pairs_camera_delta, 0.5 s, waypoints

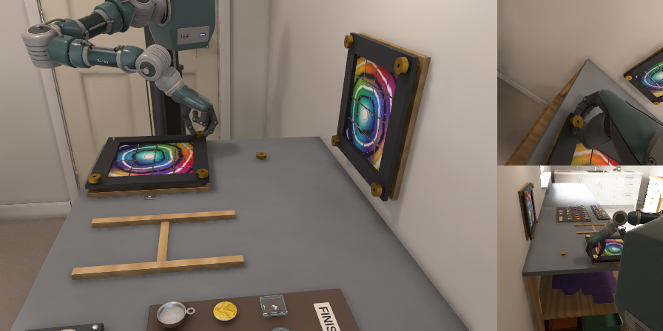R -141 -97 1068, -2 89 45, 99 -4 13, 19, tips 13 32 123, 25 66 125, 7 67 125, -10 42 56, -22 41 51. Base. Camera 452, 2 -89 -46

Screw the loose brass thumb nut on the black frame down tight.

position x=+0 y=-1 z=+1 rotation rx=-0.1 ry=+12.2 rz=+6.2 grip=-14 thumb thumb_x=+9 thumb_y=+27 thumb_z=-12 index index_x=-3 index_y=-14 index_z=-4 middle middle_x=-1 middle_y=-15 middle_z=-6 ring ring_x=+0 ring_y=+1 ring_z=-1 little little_x=+0 little_y=+1 little_z=-1 | base forward=+0 left=+0 turn_left=+0.0
